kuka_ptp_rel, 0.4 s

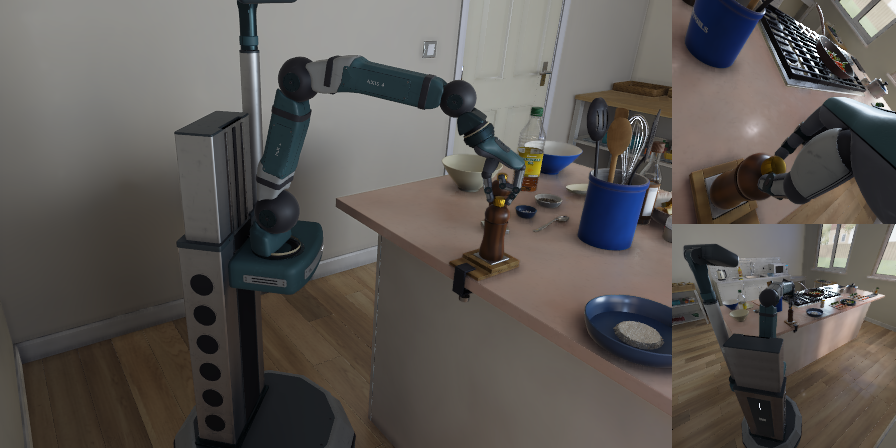R joints 9 5 93 45 0, 593 -68 163, 0 0 -100, 99 -15 0, 13, tips 17 26 125, 15 63 126, 7 44 70. Torso joints 481. Base. Camera 457 -1208 578, -18 90 -41, 98 21 2

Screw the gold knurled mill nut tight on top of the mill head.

GRIP(9.0)
SET_thumb({thumb_x -16.7, thumb_y 6.2, thumb_z 0.4})
SET_index({index_x 15.8, index_y -5.1, index_z 0.3})
